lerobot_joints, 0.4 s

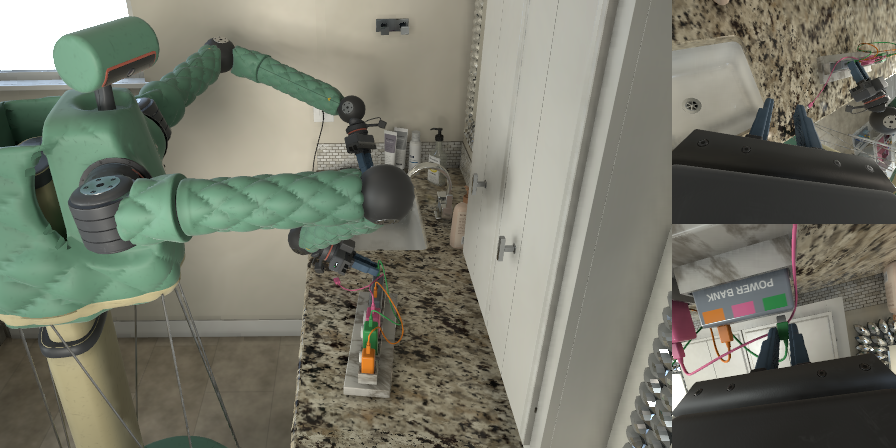R joints 97 12 -131 123 -154 103 -39, 668 -5 132, 87 -25 -42, 27 96 -1, 15. L joints 110 70 -122 110 -60 49 -13, 723 352 249, 14 -58 -80, -64 -68 37, 30. Torso joints 823. Base. Camera 372 -1354 1074, 12 86 -50, 99 -15 -2
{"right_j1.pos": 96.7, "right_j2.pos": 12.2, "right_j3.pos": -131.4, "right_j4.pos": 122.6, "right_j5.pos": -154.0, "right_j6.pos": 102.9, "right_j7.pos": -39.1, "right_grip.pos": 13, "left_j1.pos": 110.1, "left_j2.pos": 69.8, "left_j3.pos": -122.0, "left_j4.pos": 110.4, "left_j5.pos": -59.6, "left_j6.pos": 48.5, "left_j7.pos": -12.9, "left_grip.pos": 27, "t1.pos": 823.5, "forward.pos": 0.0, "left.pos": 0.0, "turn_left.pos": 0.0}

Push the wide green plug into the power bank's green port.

{"right_j1.pos": 96.3, "right_j2.pos": 12.3, "right_j3.pos": -131.8, "right_j4.pos": 122.5, "right_j5.pos": -154.5, "right_j6.pos": 102.9, "right_j7.pos": -38.8, "right_grip.pos": 0, "left_j1.pos": 110.1, "left_j2.pos": 69.7, "left_j3.pos": -122.0, "left_j4.pos": 110.4, "left_j5.pos": -59.6, "left_j6.pos": 48.5, "left_j7.pos": -13.0, "left_grip.pos": 27, "t1.pos": 823.5, "forward.pos": 0.0, "left.pos": 0.0, "turn_left.pos": 0.0}
